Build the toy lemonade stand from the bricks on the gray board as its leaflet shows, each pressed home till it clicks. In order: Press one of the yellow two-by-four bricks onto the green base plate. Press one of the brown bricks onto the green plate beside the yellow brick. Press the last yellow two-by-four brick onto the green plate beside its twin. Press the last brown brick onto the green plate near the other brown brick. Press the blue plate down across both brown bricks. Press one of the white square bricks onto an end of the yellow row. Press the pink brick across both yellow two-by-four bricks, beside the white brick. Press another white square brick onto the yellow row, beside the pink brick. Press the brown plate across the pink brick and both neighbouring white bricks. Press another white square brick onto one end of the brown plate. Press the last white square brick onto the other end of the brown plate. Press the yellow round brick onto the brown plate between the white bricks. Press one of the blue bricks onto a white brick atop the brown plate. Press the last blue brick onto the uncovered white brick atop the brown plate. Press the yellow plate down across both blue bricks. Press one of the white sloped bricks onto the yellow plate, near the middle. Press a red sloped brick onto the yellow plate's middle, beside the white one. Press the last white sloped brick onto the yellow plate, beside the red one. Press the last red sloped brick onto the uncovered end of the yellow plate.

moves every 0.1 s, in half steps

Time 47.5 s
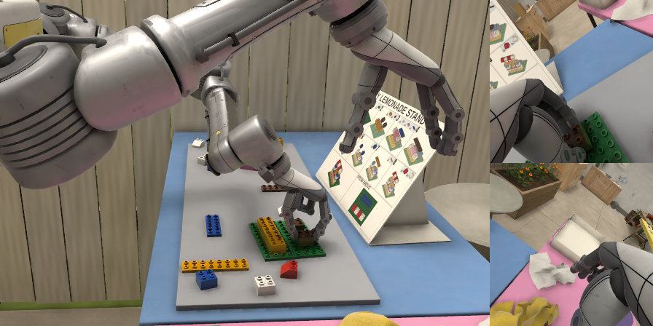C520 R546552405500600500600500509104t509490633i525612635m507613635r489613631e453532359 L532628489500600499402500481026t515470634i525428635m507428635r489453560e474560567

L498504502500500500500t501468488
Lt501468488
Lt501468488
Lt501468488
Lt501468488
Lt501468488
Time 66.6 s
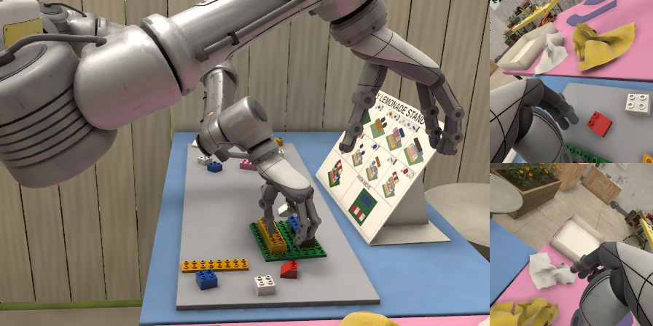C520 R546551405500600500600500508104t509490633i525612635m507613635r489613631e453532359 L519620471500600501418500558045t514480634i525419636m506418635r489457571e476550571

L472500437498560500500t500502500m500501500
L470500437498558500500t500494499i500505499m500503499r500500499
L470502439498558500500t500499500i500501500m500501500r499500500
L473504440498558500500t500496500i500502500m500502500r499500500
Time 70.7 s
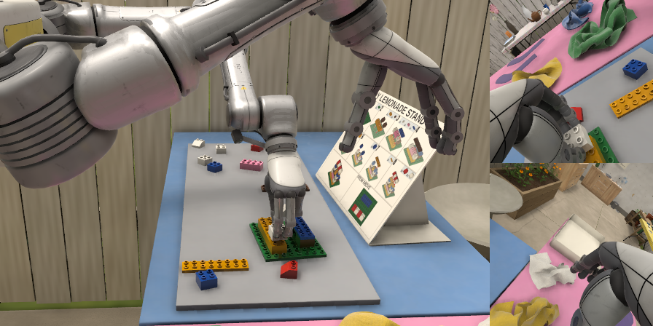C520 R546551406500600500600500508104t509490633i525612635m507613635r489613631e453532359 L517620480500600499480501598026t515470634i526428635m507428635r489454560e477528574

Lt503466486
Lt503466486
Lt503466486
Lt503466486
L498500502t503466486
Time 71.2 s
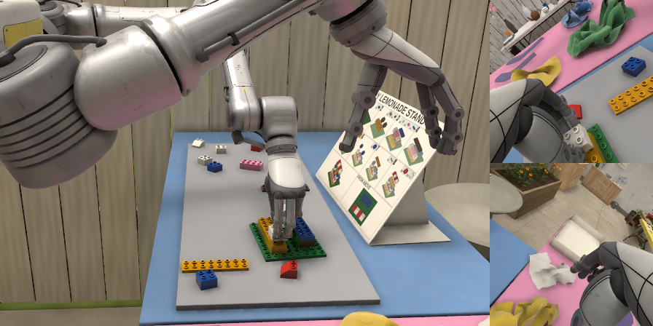C520 R546551405500600500600500509104t509490633i525612635m507613635r489613631e453532359 L517621482500600500480500598026t515470634i526428635m507428635r489454560e477529575

L497504503498500498500t503466486
L495506503t503466486
L497506505t503466486
L497506503t503466486
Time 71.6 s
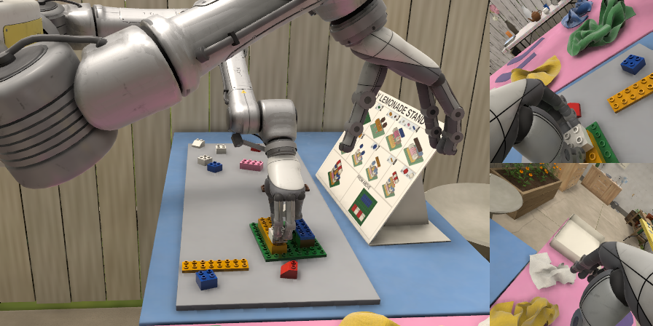C520 R546551405500600500600500509104t509490633i525612635m507613635r489613631e453532359 L518623482500600499480501598026t515470634i526428635m507428635r489454560e476530575

L496506501t503466486
L496504501t503466486
Lt503466486
Lt503466486
Lt503466486
Lt503466486
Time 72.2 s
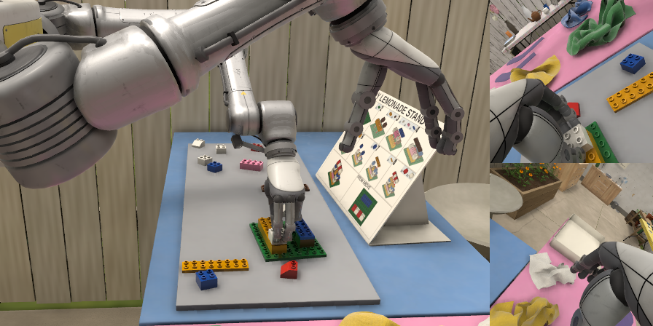C520 R546551405500600500600500509104t509490633i525612635m507613635r489613631e453532359 L517623482500600499480501598025t515470634i526428635m507428635r489454560e477531575

L496506501t503466486
L496512501t503466486
L497516503t503466486
L497520503t503466487
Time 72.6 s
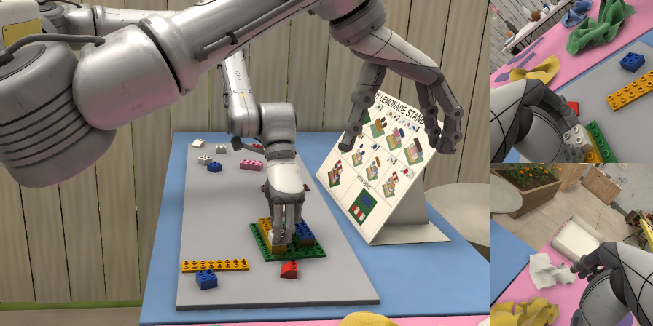C520 R546551405500600500600500509104t509490633i525612635m507613635r489613631e454532359 L517624482500600499480501598025t515470634i526428635m507428635r489454560e477532575

L497518503t503466487
L497516503t504465487
L497514503t502482495i499509498m499509497
L497508503t500501500i500501500m500501500
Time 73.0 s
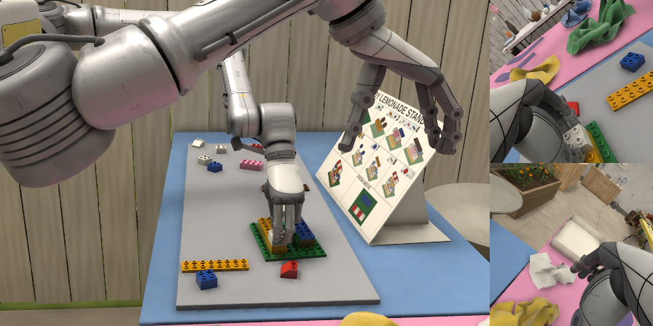C520 R546551405500600500600500509104t509490633i525612635m507613635r489613631e454532359 L517624482501600499480501598026t515471634i526428635m507428635r489454560e477532575

L497502503i500499500m500499500
L497500503
L497496503t500499500i500499500m500499500
Lt500500499i500499500m500499500
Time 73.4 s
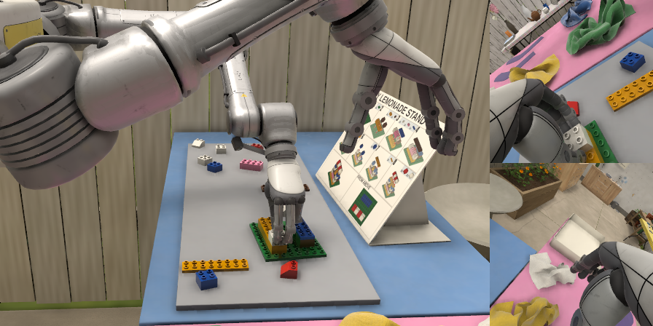C520 R546552405500600500600500508104t509490633i525612635m507613635r489613631e454532359 L518624482500600499480501598030t515473634i526427635m507427635r489454560e477532575

Lt499504500i500495500m500495500r500500501
Lt499507500i500492500m500493500r500502505
Li500494500m500495500r500503507
Lt500503500i500498500r500503507
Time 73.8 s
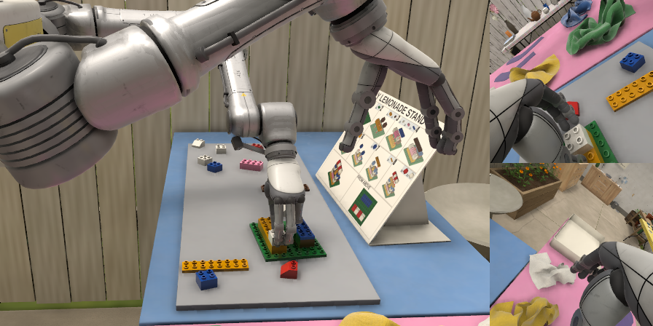C520 R546551405500600500600500509104t509490633i525612635m507613635r489613631e453532359 L518624482500600499480501598043t514479634i526419635m507420635r489456566e477532575

L497488503i500501500r500501506
L497472505t500499500
L494458520500504500500
L492448547500506500500r500500501e485470542
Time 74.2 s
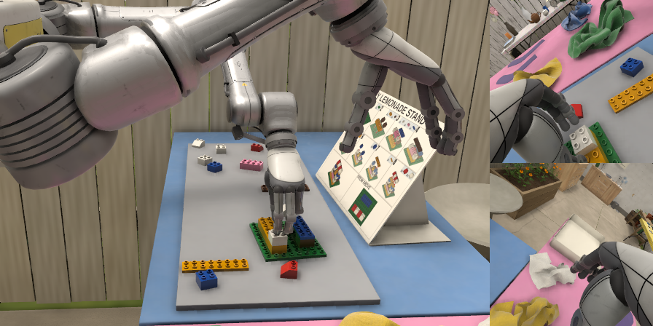C520 R546551405500600500600500509104t509490633i525612635m507613635r489613631e453532359 L517618485500600499482501598042t514478634i526420635m507420635r489457570e476528578

L488454576500508500500e477476562
L486470603500512500500e467500583
L487484618500514500500e460514589
L486494622500516502500e455520586
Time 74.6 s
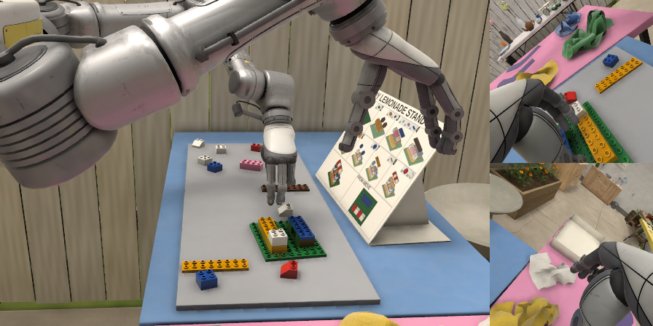C520 R546551406500600500600500509104t509490633i525612635m507613635r489613631e453532359 L515612504501600499489501599042t514478634i526420635m507420635r489457571e468525595

L485500620500516502500e456528577
L485502620500514502500e452524572
L485506620502514502500e453524564
L486508622502514502500e457522555
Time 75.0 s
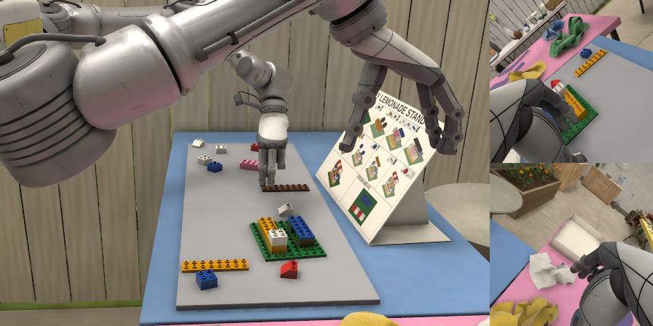C520 R546551405500600500600500509104t509490633i525612635m507613635r489613631e453532359 L512613533501600499501501600042t514478634i526420635m507420635r489457571e457529612

L486510622500514502500e459522548
L486510622500514502500e462516541
L485510620502514502500
L487512619502516502500
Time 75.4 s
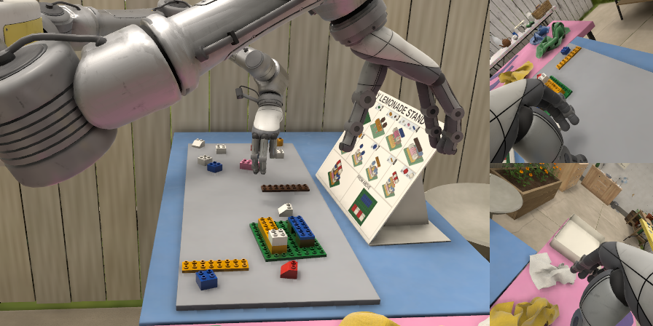C520 R546551406500600500600500509104t509490633i525612635m507613635r489613631e453532359 L510615559501600499512501599042t514478634i526420635m507420635r489457571e446532623

L487514619500516502500
L485514620500514502500e478512521
L486514622502514502500e481508516
L487516619502514502500e486514511
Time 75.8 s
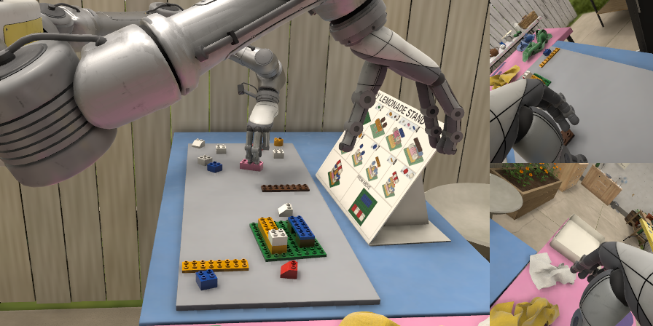C520 R546551406500600500600500509104t509490633i525612635m507613635r489613631e453532359 L507618585500600499523501597042t514478634i526420635m507420635r489457571e439534629

L488518611502512502500e495518503
L487518599502512502500e498518500
L490518576502510500500e503518497
L492518547e511518494
